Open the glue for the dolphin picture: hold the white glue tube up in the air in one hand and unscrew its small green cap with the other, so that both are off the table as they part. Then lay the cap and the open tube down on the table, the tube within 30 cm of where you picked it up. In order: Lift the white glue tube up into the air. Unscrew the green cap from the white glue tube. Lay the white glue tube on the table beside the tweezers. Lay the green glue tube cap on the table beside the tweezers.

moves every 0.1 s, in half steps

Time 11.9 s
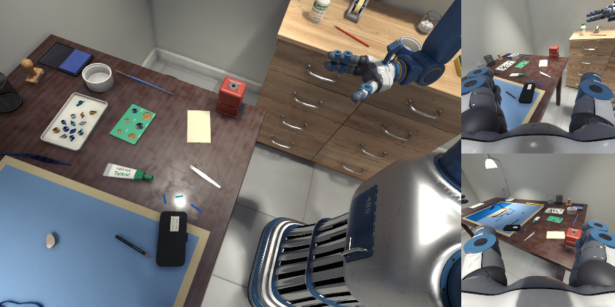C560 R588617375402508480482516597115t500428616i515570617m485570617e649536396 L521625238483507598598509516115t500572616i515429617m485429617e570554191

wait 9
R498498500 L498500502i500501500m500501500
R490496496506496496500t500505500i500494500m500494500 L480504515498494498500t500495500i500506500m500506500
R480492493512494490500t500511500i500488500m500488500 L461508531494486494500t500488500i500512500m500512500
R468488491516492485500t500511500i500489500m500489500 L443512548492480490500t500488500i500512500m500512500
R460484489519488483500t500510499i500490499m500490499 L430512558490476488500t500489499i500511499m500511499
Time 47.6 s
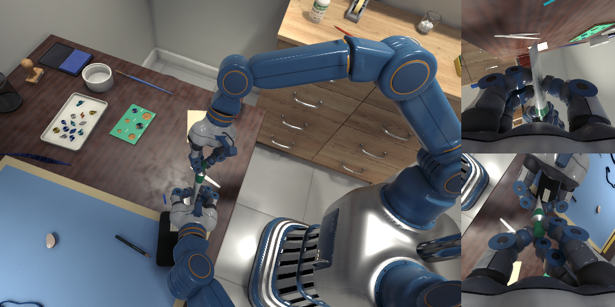C560 R504647327478588458409466476000t500486616i516514620m485503617e592584351 L501667313500543590402480509008t500516608i515486610m485484610e553637207

R496496496521414541500
R496496496521414541500
R498496496521414541500
R498496494521414541500
R498496494521414541500
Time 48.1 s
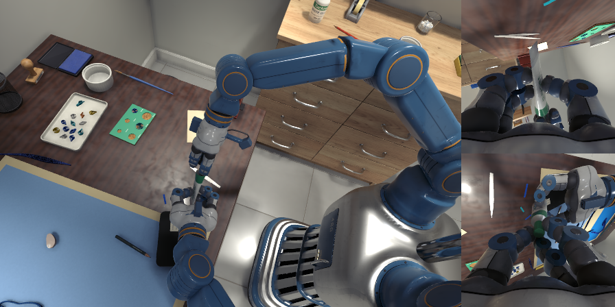C560 R503646326478588458483454413000t500486616i516514620m485503617e592587355 L501667313500543590402480509008t500516608i515486610m485484610e553637207

R500496494519414541500
R502496494519414541500
R504496494519420537500
R504496494517430533500
R502498498515446528500
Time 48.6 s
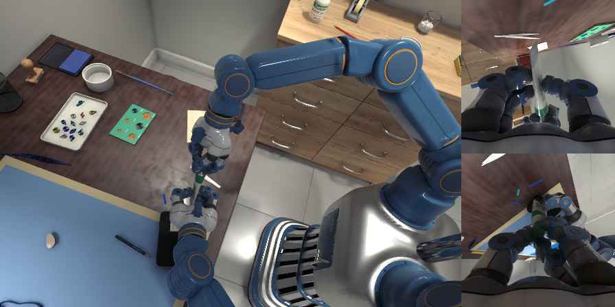C560 R503645324478588458555475420000t500486616i516514620m485503617e591589358 L501667313500543590402480509008t500516608i515486610m485484610e553637207

R502496500511462520500
R504490500504478510500
R504486506502492504500
R506482508
R506478510500500500500
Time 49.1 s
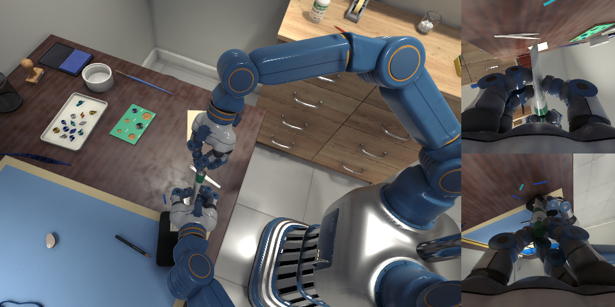C560 R504643325478588458571485431000t500486616i516514620m485503617e593588360 L501667313500543590402480509008t500516608i515486609m485484610e553637207

R506482508
hold
hold
hold
R506492514e506492500 L494500498498500502500
R513490530500502498500 L486504496492500506500
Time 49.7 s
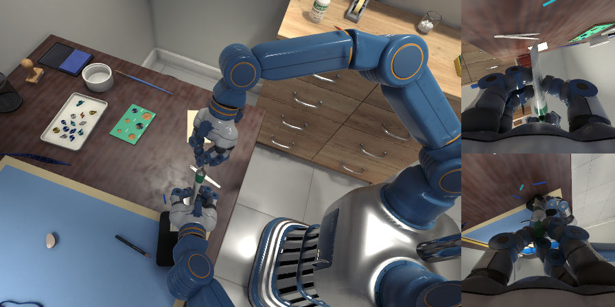C560 R505641327478588458571485431000t500486616i516514620m485503617e594587360 L500667313499543590402480509008t500516608i515486609m485484610e553637207

R521498541500518494500 L476506505478502513500
R526512547502534490500 L469508517465504519500
R528528547504548486500 L461508531457504525500
R529544543503556482500 L457510537453504528500
R527556537503558482500 L455514543451504528500
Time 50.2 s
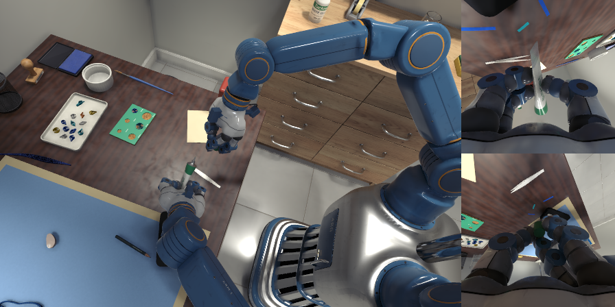C560 R512646339475591468542480411000t500486616i516514620m485503617e601581363 L491670318492569572408466522008t500516608i515486609m485484610e547623223

R527566533503558482500 L455516547451504530500
R525574527503558484500 L458520549453504528500
R523578525503556484500 L460524549455502527500
R521582521501550484500 L465530545457502525500
R517582517502542486500 L469534541463502523500
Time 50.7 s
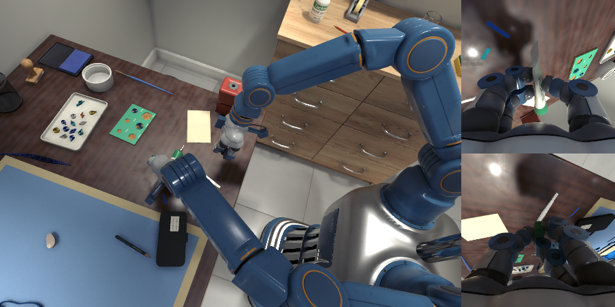C560 R519666347477596483488480403000t500486616i516514620m485503617e600580360 L480676332473588538420458542008t500516608i515486609m485484610e546616255

R512576512502530490500 L477536533471502517500
R510566508502518494500 L485536524478502513500
R506552504502508498500 L490532514488500508500
R504540502 L494528508
R504530500 L496522504
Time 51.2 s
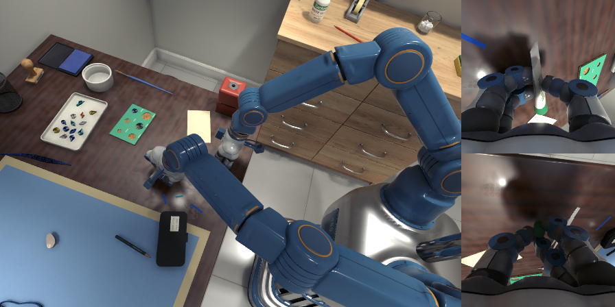C560 R521682349480597487471482406000t500486616i516514620m485503617e595585359 L475684337464590524424457550008t500516608i515486609m485484610e549624271

R502524500 L500518504
R502516500 L500512502
R502508500 L502508500
R502504500
L500500498
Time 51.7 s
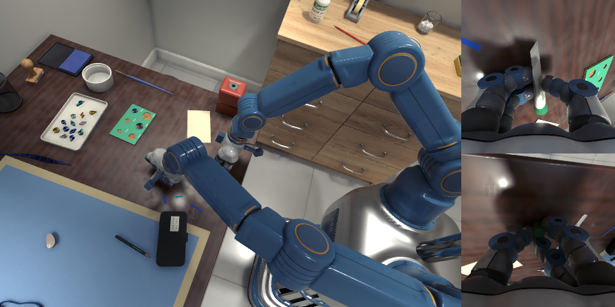C560 R521687349480597487471482406000t500486616i516514620m485503617e593587359 L475688338464590524424457549008t500516608i515486609m485484610e549626272

hold
R500498500
Rt500502499i498495498 Lt500498499i500502499
Rt500501500i499498500m500501501 L502498500t500499500i500501500m500501500
Rt500499500i500501499 L504498498t500501500i500499500m500499500
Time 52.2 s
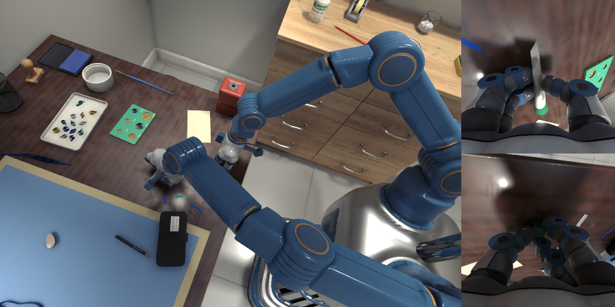C560 R521688349480597487472482406001t500486616i516515620m485503617e593587359 L475688338464590524424457549008t500516608i515486610m485484611e549626272

Rt500498500i500502499m500502501 Lt500501500i500498500m500498500
Rt500498500i500504499m500502501 Lt500502499m500498499
Rt500497500i500503499m500503502 Lt500503500i500497500m500497500
Rt500494499i499505498m500505502 L500498500t500506500i500494500m500494500
Rt500488499i499509498m500513500 L502496500t500511500i500489500m500488499
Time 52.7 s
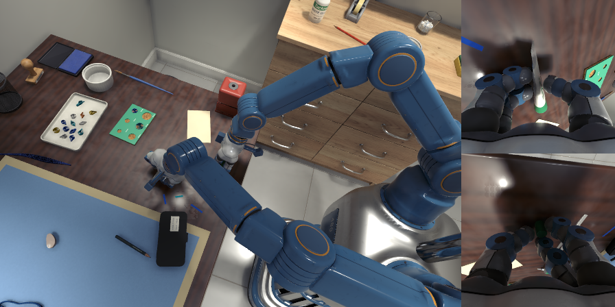C560 R521687349480597487472482406006t500484616i517518619m485506619e593587359 L475688338464590524424457549013t500518608i515484610m485482610e549625271

Rt500486500i499512499m500520500 L502494500t500513500i500487500m500485499
Rt500490500i499508499m500519499 L502494498i500489500m500484498
R502498500t500492500i499504500m500516500 L504492498m499487498
R502494502t500494500m500510499 L506488498m499494499
R504488502t500495500 L506484496m500501501
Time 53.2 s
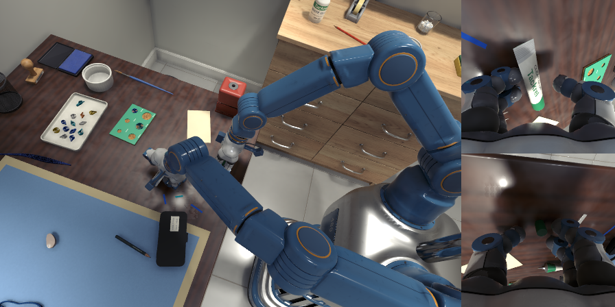C560 R521687349480597487471482406034t500470616i515527617m485524618e594587359 L476686337464590524424457549042t500532608i515470609m485464608e549623270

R504476502t500499500 L510478494m500505501
R506466504t500502500 L514470492
R512456508 L518458487
R518446511 L524448485
R531436523 L527438481
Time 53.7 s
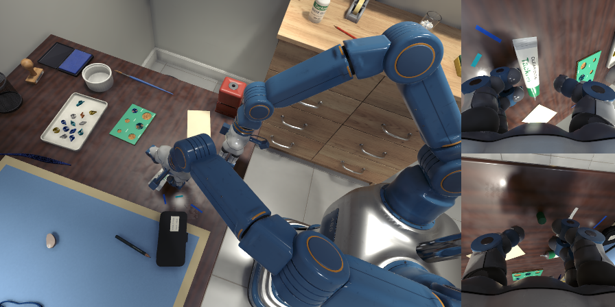C560 R523679351480597487472482406035t500470616i515527617m485527618e599581360 L480678335464590524424457549041t500532608i515469610m485468609e549614263

R543432537t500501500 L529434481
R545438539 L529438483
R537446533 L526448485
R527460523 L518464487
R517474515 L512476492
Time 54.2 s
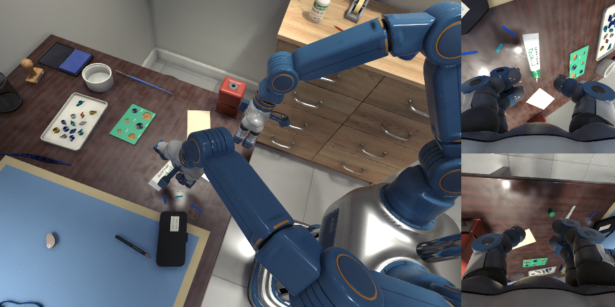C560 R533662359479597487472482406034t500471616i515527617m485527618e613571364 L487663330464590524425457549040t500532608i515469610m485469609e551601255

R508488510500502500500
hold
hold
L500498500
hold
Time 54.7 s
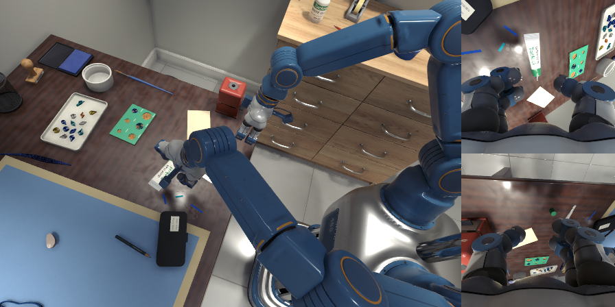C560 R535660361479597488471482406034t500471616i515527617m485527618e614570364 L488661330464590524424457549040t500532608i515469610m485469609e551600254

hold
hold
hold
hold
hold
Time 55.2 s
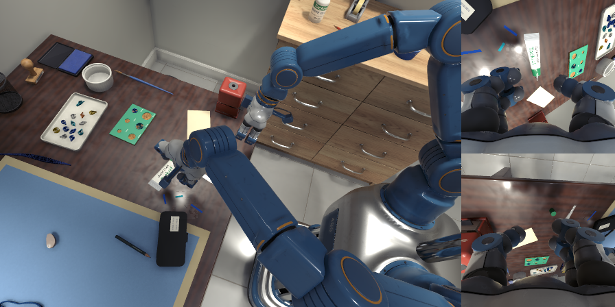C560 R535660361479597488471482406034t500471616i515527617m485527618e614570364 L488661330464590524424457549040t500532608i515469610m485469609e551600254

done
